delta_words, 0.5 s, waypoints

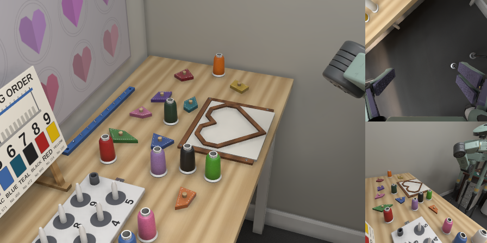R 381 622 510, -30 95 10, 81 20 55, 120. Base. Camera 829, -1 58 82, 100 2 0

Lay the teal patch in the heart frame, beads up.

R left 2 down 1 away 1 B600502498
